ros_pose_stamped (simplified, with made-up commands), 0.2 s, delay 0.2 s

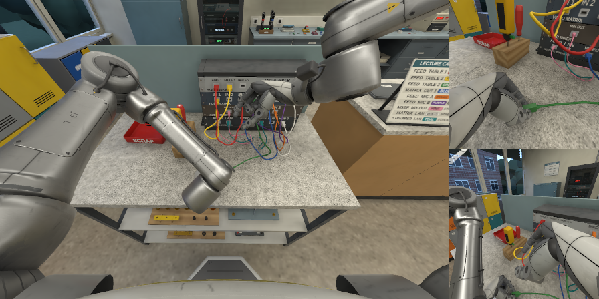R 469 -44 1163, -15 60 -78, 94 34 9, 20, tips 14 25 134, 16 76 135, 7 46 80, -11 44 71. L 458 27 879, 32 -49 -81, -71 -69 14, 0, tips 17 -40 134, 18 -63 135, 7 -47 77, -11 -43 68. Base. Head 0 48. Camera 134 -1 1412, 67 0 -74, 0 -100 0
right_pose: {position: {x: 0.4694, y: -0.0438, z: 1.1633}, orientation: {x: -0.531, y: -0.781, z: -0.221, w: 0.244}}
right_gripper: {position: 0.0199}
right_thumb: {thumb_x: 0.0144, thumb_y: 0.0251, thumb_z: 0.1341}
right_index: {index_x: 0.0165, index_y: 0.0760, index_z: 0.1352}
right_middle: {middle_x: 0.0072, middle_y: 0.0464, middle_z: 0.0799}
right_ring: {ring_x: -0.0107, ring_y: 0.0437, ring_z: 0.0712}
left_pose: {position: {x: 0.4584, y: 0.0268, z: 0.8788}, orientation: {x: 0.884, y: -0.351, z: 0.251, w: 0.179}}
left_gripper: {position: 0.0000}
left_thumb: {thumb_x: 0.0169, thumb_y: -0.0403, thumb_z: 0.1337}
left_index: {index_x: 0.0181, index_y: -0.0630, index_z: 0.1353}
left_middle: {middle_x: 0.0066, middle_y: -0.0469, middle_z: 0.0768}
left_ring: {ring_x: -0.0107, ring_y: -0.0434, ring_z: 0.0682}
base: {forward: 0.0000, left: 0.0000, turn_left: 0.000}
head: {pan: 0.001, tilt: 0.836}

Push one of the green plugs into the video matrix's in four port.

right_pose: {position: {x: 0.4693, y: -0.0440, z: 1.1633}, orientation: {x: -0.531, y: -0.781, z: -0.221, w: 0.244}}
right_thumb: {thumb_x: 0.0142, thumb_y: 0.0251, thumb_z: 0.1341}
right_index: {index_x: 0.0166, index_y: 0.0754, index_z: 0.1351}
right_middle: {middle_x: 0.0071, middle_y: 0.0466, middle_z: 0.0795}
left_thumb: {thumb_x: 0.0189, thumb_y: -0.0562, thumb_z: 0.1287}
left_index: {index_x: 0.0201, index_y: -0.0477, index_z: 0.1295}
left_middle: {middle_x: 0.0066, middle_y: -0.0470, middle_z: 0.0721}
left_ring: {ring_x: -0.0107, ring_y: -0.0444, ring_z: 0.0631}
base: {forward: 0.0000, left: -0.0001, turn_left: 0.000}
head: {pan: 0.001, tilt: 0.833}
